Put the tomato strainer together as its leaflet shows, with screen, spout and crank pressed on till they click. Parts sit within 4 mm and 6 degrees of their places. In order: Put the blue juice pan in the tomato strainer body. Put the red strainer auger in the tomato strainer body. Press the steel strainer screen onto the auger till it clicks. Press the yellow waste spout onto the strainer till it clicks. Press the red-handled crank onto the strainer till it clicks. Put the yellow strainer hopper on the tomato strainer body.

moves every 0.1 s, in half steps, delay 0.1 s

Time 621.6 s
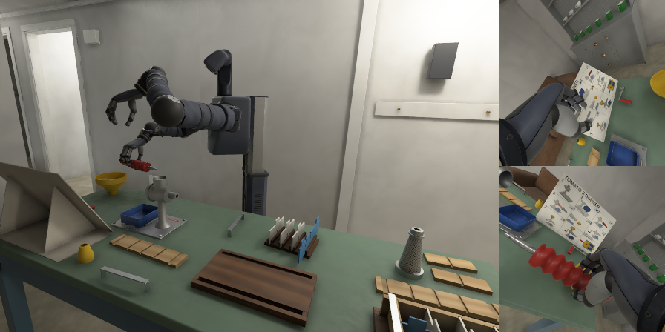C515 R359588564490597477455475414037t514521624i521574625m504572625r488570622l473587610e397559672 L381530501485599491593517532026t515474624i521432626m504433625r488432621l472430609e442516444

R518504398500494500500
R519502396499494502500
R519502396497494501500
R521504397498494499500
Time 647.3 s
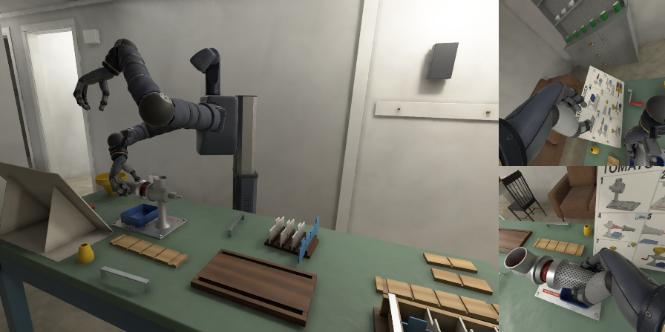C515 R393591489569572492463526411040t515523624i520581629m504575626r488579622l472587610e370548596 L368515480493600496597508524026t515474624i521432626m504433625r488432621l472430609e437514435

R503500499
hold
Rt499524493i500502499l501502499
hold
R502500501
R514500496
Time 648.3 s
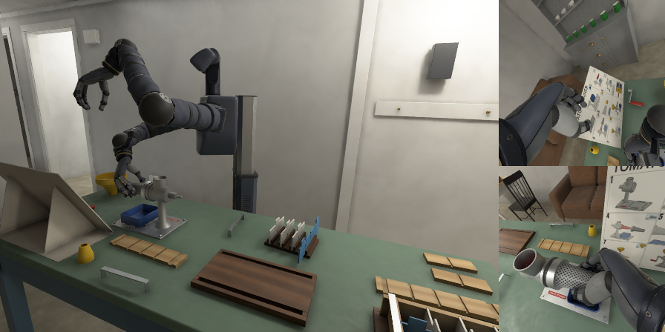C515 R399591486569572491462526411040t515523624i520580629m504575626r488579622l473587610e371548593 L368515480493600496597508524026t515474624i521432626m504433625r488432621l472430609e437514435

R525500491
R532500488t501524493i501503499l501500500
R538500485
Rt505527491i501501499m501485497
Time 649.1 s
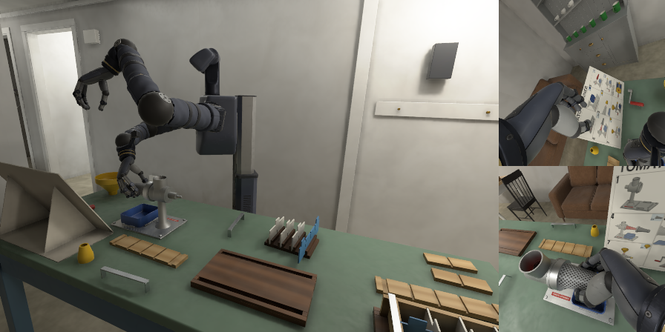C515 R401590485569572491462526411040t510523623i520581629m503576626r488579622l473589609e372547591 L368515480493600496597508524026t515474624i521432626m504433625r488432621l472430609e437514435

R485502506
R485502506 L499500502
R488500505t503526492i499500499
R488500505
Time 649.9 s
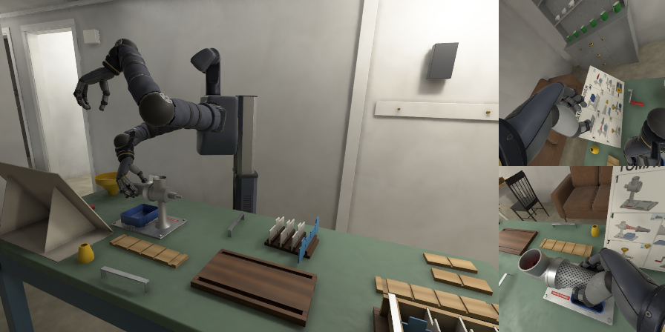C515 R401591486570571492463525411040t514524623i521582629m504576627r488579622l473589609e372548592 L368515480492600496597508524026t515474624i521432626m504433625r488432621l472430609e437514435

R496500500t500507499i500499500m500495499r500501500 Lt500512500i500488500m500488500r500488500l500488500
R500500500t500499500i500501500m500501500l500501500 L498500499t500520500i500480500m500482500r500486501l500480499
R502500501t500498500i500501500m500502500r500503500l500502499 Lt500524500i500476499m500480500r500480501l500480498
R498496499t500497500m500503500r500504500l500504499 Lm500483500r500483500l501487498
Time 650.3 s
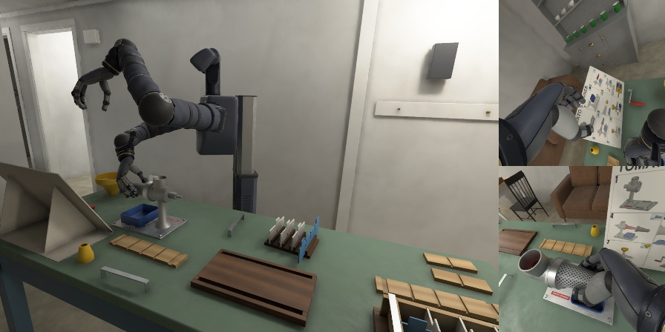C515 R401590486570571491463526411042t513523624i521582629m504578627r488579622l473589609e372548592 L368515480493600496597508524047t515484625i521422626m504422626r488422622l472419610e437514435

R482472499t500496500m500504500r500505500 L502500501
R465444501t501484500i500510499m500511499r500507500l499508497 L503504504r500494499l500497499
R455426511i500516497m500508498r500505500l499505498 L504522509490508501500
R456422526t501489500i500517496l499502499e479450525 L505544512483516502500
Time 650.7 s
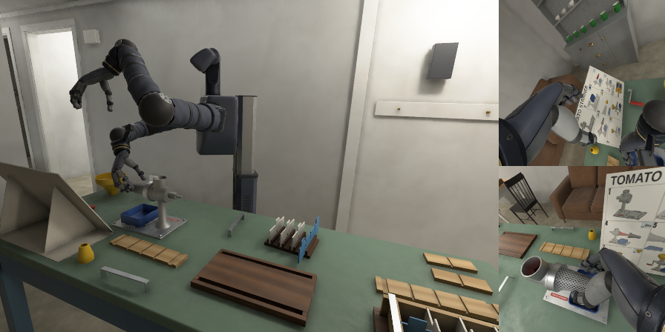C515 R396582486569571492463526411058t514513624i521588629m504586627r488586622l473593608e371545592 L368515480492600495597509523081t515501624i522405625m504406626r488405622l473406607e437514435

R477436561m500500499l500497501e471456560 L509564512477522503500
R502458591i500504499l500497501e470472591 L515574511475524504500
R517478606t501500500i500502499 L517578507473526503500
R523488611 L516580500473528503500
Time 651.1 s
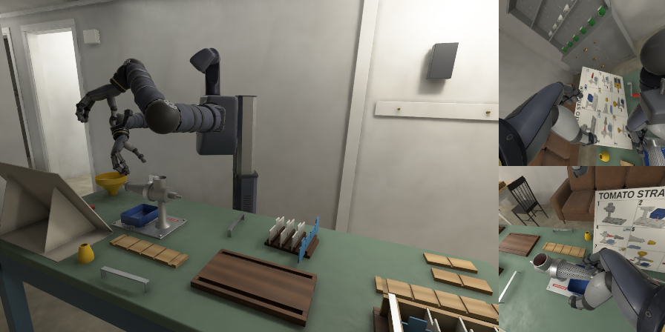C515 R392570500569572491462526411072t514506624i521599626m504588625r488588622l473589609e365536604 L370529482488597479599514504081t515501624i522405625m504406626r488405622l472404607e442519433

R525494610i500497499 L506578485475528504500
R526500609i500494500 L496576470475528504500
R526504609i500492500 L491578458476530505500
R525508610i500493500 L494582449476530505500
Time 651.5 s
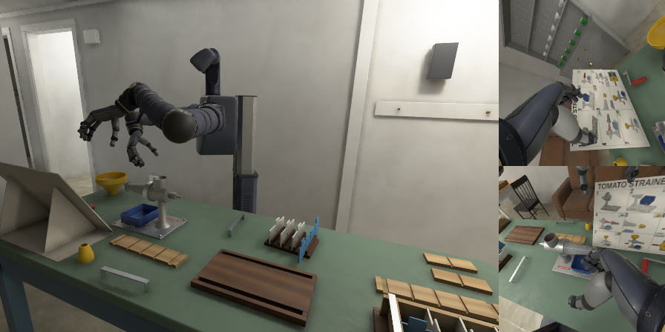C515 R397569524569572491462525411070t515506624i521595626m504588625r488588622l473588610e363535628 L371546477479591464597515480081t515501624i522405625m504406626r488405622l472404607e454525430

R525510610i500494500e524502609 L507586442478528506500
R525514608e532502603 L522588441480528507500
R520516591i500498500e534504590 L538588444480530507500
R514516570 L553586447481530505500
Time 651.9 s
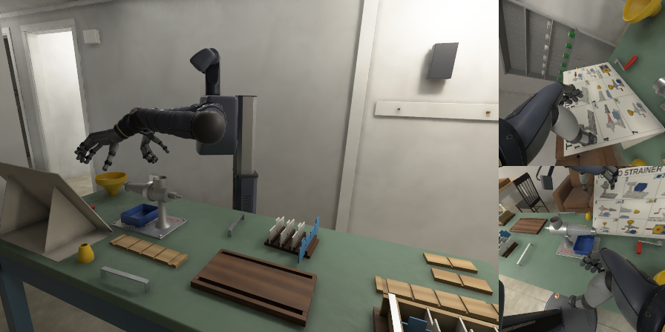C515 R402571547569572491462525411067t515506624i521588626m504588625r488588622l473588610e368536651 L372565464466583456589514457081t515501625i522405625m504406626r488405622l472404607e474525430

R506512538 L562580455481532505500
R502506513 L566574459483532506500e580466529
L558570454485534506500e561476525
L545570445485534506500
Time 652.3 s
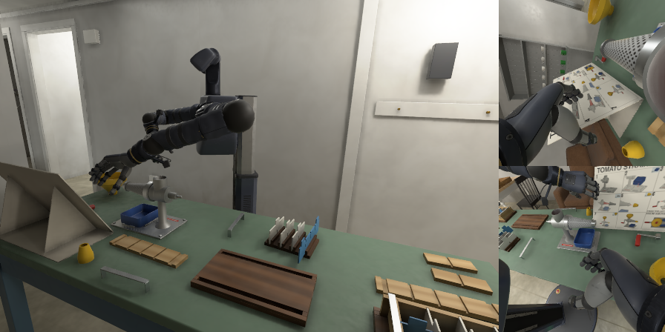C515 R404573554569571491462526411066t515506624i521588626m504588625r488588622l473588610e373537661 L386581454452575454576510436081t515501624i522405625m504406626r488405622l472404607e494517435

L531572433485534506500
L521572422486536504500
L512574417488536505500
L506574421491534504500
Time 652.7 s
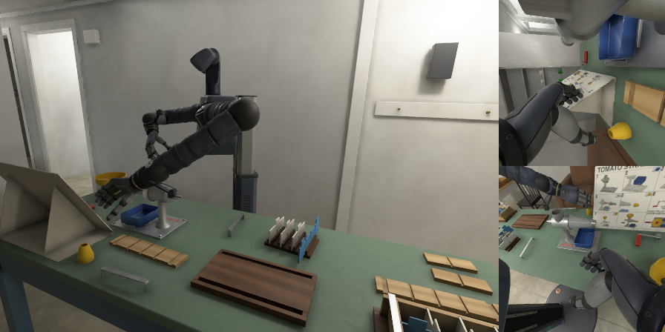C515 R404573554569571492463526411066t515506624i521588626m504588625r488588622l473588610e373537661 L391596439437568461556504417081t515501624i522405625m504406626r488405622l472404607e498516437

L497560436492530502500
L493546455495522502500
L493524476497512501500
L496510491498504499500
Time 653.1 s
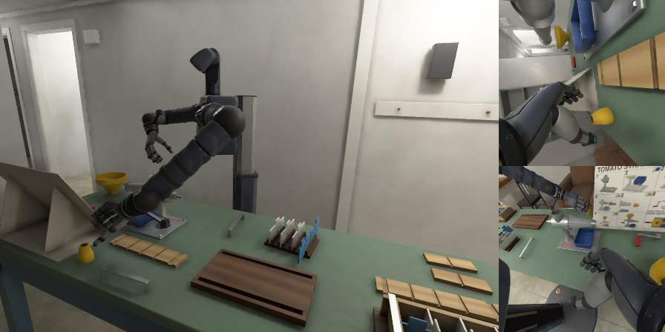C515 R404573554569571492463526411066t515506624i521588626m504588625r488588622l473588610e373536661 L391608427429565471539501408081t515501624i522405625m504406626r488405622l472404607e488521433

hold
hold
hold
hold
L487518495t500496500i499507501m500504500r500505500l500504502
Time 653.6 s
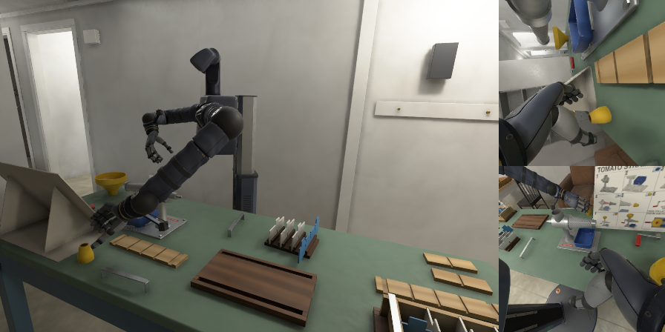C515 R404573554569571492463526411066t515506624i521588626m504588625r488588622l473588610e373537661 L390609426429565472537500407081t515501624i522405625m504406626r488405622l472404607e487522432

L474536493
L470544492t500496500i500506500m500504500r500505500
L474544490t500496500i500503500m500505500r500505500l501503501
L478538490t500496500i500503500m500505500r500505500l501507501
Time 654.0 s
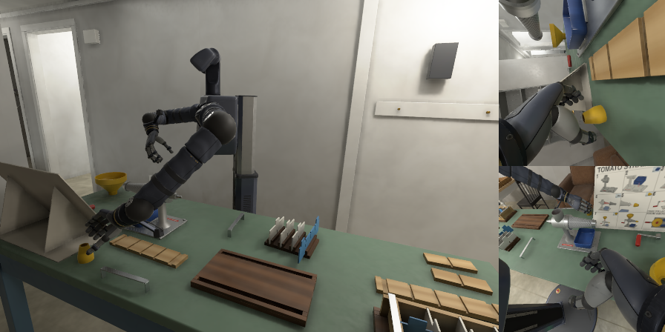C515 R404573554569571492463526411066t515506624i521588626m504588625r488588622l473588610e373537661 L387614425429565472537500407073t515498625i521411626m504409626r488409622l472407608e480526431

L481532494t500496500i500505500m500505500r500505500
L489520496t500496500m500505500r500505500l500506500
Lt500496500i500504500m500505500r500505500l499504500
Lt500496500i500505500m500505500r500505500l500505500
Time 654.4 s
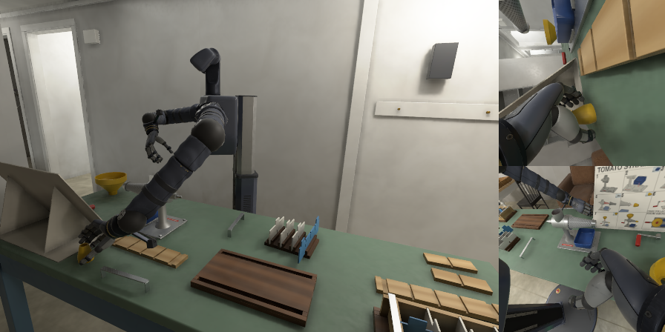C515 R404573554569571492463526411066t515506624i521588626m504588625r488588622l473588610e373537661 L382622423429565472537500407062t515493625i521416626m504415626r488415622l473415609e473531430

Lt500496500i500505500m500505500r500505500l500505500
Lt500496500i500505500m500506500r500505500l500505500
Lt500496500i500505500m500506500r500505500l500505500
Lt500496500i500505500m500506500r500505500l500505500
